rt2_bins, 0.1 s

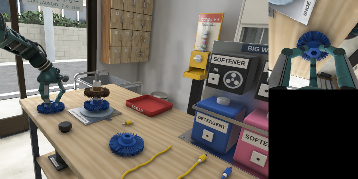R 443 315 40, 0 0 -100, -100 8 0, 34, tips 0 -24 152, 23 14 153, -21 12 153. Base. Camera 182 -497 366, 66 69 -30, 73 -68 7

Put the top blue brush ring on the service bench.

0 128 128 137 128 128 130 169 128 128 128 128 128 128 128 128 128 128 128 128
